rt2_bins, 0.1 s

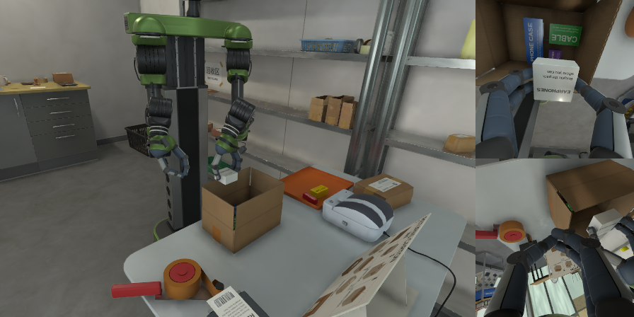R 509 -274 257, 45 38 -81, -20 92 33, 0, tips 0 -4 144, 12 3 146, -12 6 146. L 547 -118 235, 0 0 -100, 19 -98 0, 55, tips 0 36 145, 12 -37 146, -12 -37 146. Base. Camera 1298 -577 666, -76 52 -39, 55 84 4

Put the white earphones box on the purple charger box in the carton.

0 128 128 128 128 128 128 255 128 128 128 128 128 128 128 128 128 128 128 119 128 128 128 173 128 128 128 128 128 128 128 128 128 128 128 128
